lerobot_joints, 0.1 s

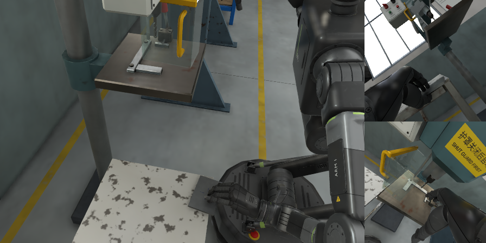R joints 138 21 -78 112 -83 101 -88, 368 -10 1121, 0 0 -100, 100 0 0, 96, tips 15 -12 123, 21 106 124, 4 106 125, -13 107 122, -28 104 102. L joints -2 70 -74 109 -100 -79 143, 287 304 658, 81 -13 -57, -57 9 -82, 12, tips 15 -31 125, 21 -58 125, 4 -58 126, -12 -56 122, -28 -90 109. Torso joints 190. Camera 327 809 1420, 11 -72 -68, -98 -19 5
{"right_j1.pos": 137.6, "right_j2.pos": 21.1, "right_j3.pos": -77.7, "right_j4.pos": 112.5, "right_j5.pos": -83.3, "right_j6.pos": 101.4, "right_j7.pos": -87.8, "right_grip.pos": 100, "right_thumb_x.pos": 14.9, "right_thumb_y.pos": -12.0, "right_thumb_z.pos": 123.1, "right_index_x.pos": 21.1, "right_index_y.pos": 105.6, "right_index_z.pos": 124.2, "right_middle_x.pos": 3.9, "right_middle_y.pos": 106.3, "right_middle_z.pos": 125.3, "right_ring_x.pos": -12.6, "right_ring_y.pos": 106.7, "right_ring_z.pos": 121.6, "right_little_x.pos": -28.2, "right_little_y.pos": 104.3, "right_little_z.pos": 102.2, "left_j1.pos": -1.7, "left_j2.pos": 69.8, "left_j3.pos": -73.7, "left_j4.pos": 109.0, "left_j5.pos": -99.8, "left_j6.pos": -78.6, "left_j7.pos": 143.1, "left_grip.pos": 13, "left_thumb_x.pos": 14.9, "left_thumb_y.pos": -30.6, "left_thumb_z.pos": 124.7, "left_index_x.pos": 20.8, "left_index_y.pos": -58.3, "left_index_z.pos": 124.9, "left_middle_x.pos": 4.0, "left_middle_y.pos": -57.7, "left_middle_z.pos": 126.5, "left_ring_x.pos": -12.1, "left_ring_y.pos": -56.2, "left_ring_z.pos": 122.0, "left_little_x.pos": -27.8, "left_little_y.pos": -90.1, "left_little_z.pos": 108.9, "t1.pos": 190.2}

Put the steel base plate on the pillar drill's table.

{"right_j1.pos": 137.6, "right_j2.pos": 21.1, "right_j3.pos": -77.7, "right_j4.pos": 112.5, "right_j5.pos": -83.3, "right_j6.pos": 101.4, "right_j7.pos": -87.8, "right_grip.pos": 100, "right_thumb_x.pos": 14.9, "right_thumb_y.pos": -12.0, "right_thumb_z.pos": 123.1, "right_index_x.pos": 21.1, "right_index_y.pos": 105.6, "right_index_z.pos": 124.2, "right_middle_x.pos": 3.9, "right_middle_y.pos": 106.3, "right_middle_z.pos": 125.3, "right_ring_x.pos": -12.6, "right_ring_y.pos": 106.7, "right_ring_z.pos": 121.6, "right_little_x.pos": -28.2, "right_little_y.pos": 104.3, "right_little_z.pos": 102.2, "left_j1.pos": -1.8, "left_j2.pos": 70.2, "left_j3.pos": -73.4, "left_j4.pos": 109.9, "left_j5.pos": -100.9, "left_j6.pos": -80.0, "left_j7.pos": 142.8, "left_grip.pos": 1, "left_thumb_x.pos": 15.9, "left_thumb_y.pos": -39.5, "left_thumb_z.pos": 121.7, "left_index_x.pos": 20.8, "left_index_y.pos": -53.2, "left_index_z.pos": 123.9, "left_middle_x.pos": 4.0, "left_middle_y.pos": -53.7, "left_middle_z.pos": 124.5, "left_ring_x.pos": -12.1, "left_ring_y.pos": -51.9, "left_ring_z.pos": 122.0, "left_little_x.pos": -27.6, "left_little_y.pos": -90.3, "left_little_z.pos": 109.0, "t1.pos": 190.1}
